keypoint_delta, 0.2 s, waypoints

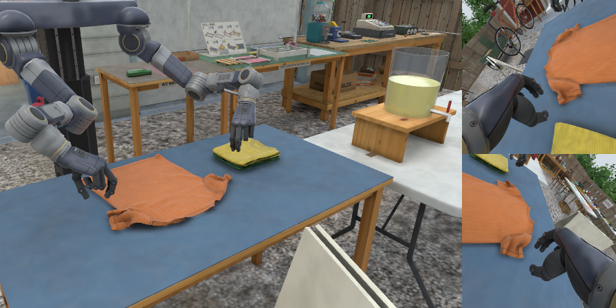R -330 517 894, 9 100 2, 99 -9 14, 38, tips 14 20 124, 24 73 125, 6 73 125, -10 40 66, -21 39 60. L 37 517 1238, -2 100 -8, 20 8 98, 37, tips 14 -21 124, 24 -73 125, 7 -73 125, -10 -40 66, -21 -39 59. Base. Camera 639, 1 41 91, 100 -3 0

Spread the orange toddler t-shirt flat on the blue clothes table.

R505510502509499498499498503t500501500i500500500m500500500r500500500l500501500 L495510496499500497501501506t500500500i500500500m500501500r500499500l500500500 B500500500
